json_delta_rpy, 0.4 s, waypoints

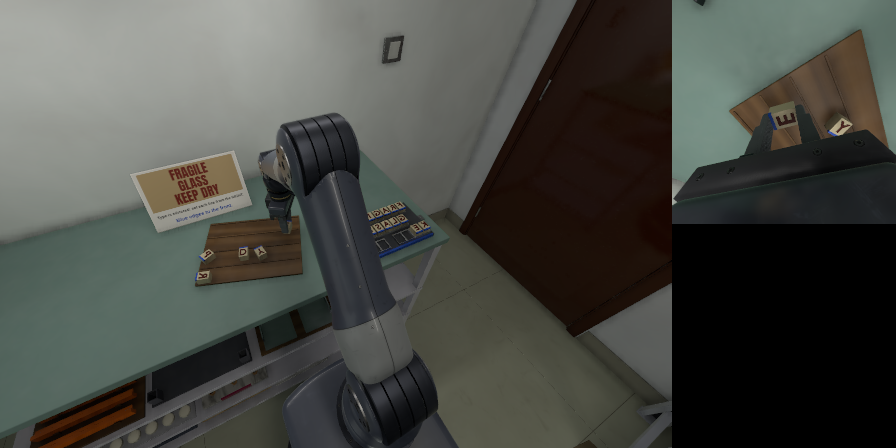R 587 5 920, 1 0 -100, -84 54 0, 34. Base. Head -26 47. Camera 13 118 1522, 61 -31 -73, -45 -90 0

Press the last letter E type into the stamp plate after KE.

{"arm": {"position": {"x": -42.9, "y": -85.7, "z": 17.4}, "rotation": {"roll": 0.1, "pitch": -0.1, "yaw": -33.3}, "grip": 0.22}, "head": {"pan": 0.2, "tilt": 0.0}}
